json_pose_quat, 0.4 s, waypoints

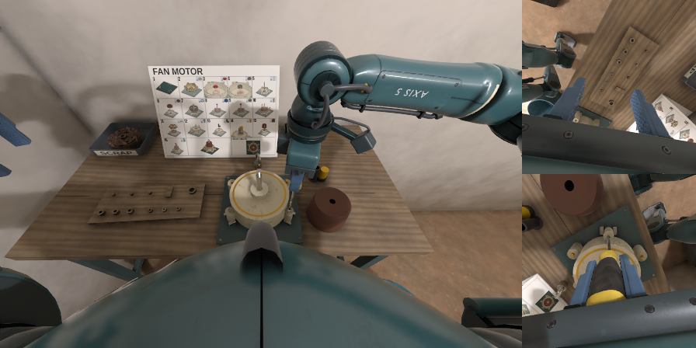R 349 -74 186, -1 0 -100, -97 24 1, 29. L 311 390 298, 1 0 -100, 94 34 1, 62. Base. Head 0 50. Camera 106 0 493, 64 0 -77, 0 -100 0
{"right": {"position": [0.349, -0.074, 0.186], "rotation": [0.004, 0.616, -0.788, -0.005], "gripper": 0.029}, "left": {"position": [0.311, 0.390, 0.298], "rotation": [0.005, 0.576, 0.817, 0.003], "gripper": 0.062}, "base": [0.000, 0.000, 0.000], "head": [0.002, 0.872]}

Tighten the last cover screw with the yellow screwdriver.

{"right": {"position": [0.351, -0.076, 0.182], "rotation": [0.001, 0.177, -0.984, 0.002], "gripper": 0.000}, "left": {"position": [0.311, 0.390, 0.299]}}
